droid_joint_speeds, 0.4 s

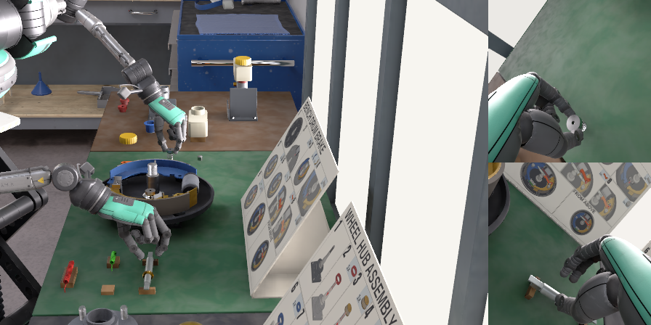R joints 44 38 -52 93 34 -43 17, 603 -113 50, 27 5 -96, 83 48 26, 22, tips 15 29 124, 24 65 125, 6 66 125, -10 40 66, -22 39 60. L joints 97 113 -124 129 41 -35 42, 334 410 32, -1 1 -100, -100 -6 1, 6, tips 15 -32 124, 15 -63 125, 7 -43 73, -10 -40 65, -21 -39 59. Torso joints 272. Base. Camera 1338 -1214 800, -40 83 -39, 90 44 2

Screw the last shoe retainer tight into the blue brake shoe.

[0.00, 0.00, 0.00, 0.00, 0.00, 0.00, 0.00, 0.78, 0.000, 0.000, 0.000, 0.000, 0.000, 0.000, 0.000, 0.000, 0.000, 0.000, 0.000, 0.000, 0.000, 0.000, 0.000, -0.02, 0.03, 0.07, 0.04, 0.07, -0.04, -0.05, 1.00, 0.000, -0.013, -0.005, 0.000, 0.014, -0.005, 0.000, 0.000, -0.006, 0.000, 0.000, -0.006, 0.001, 0.000, -0.003, 0.000, 0.000, 0.000, 0.000]
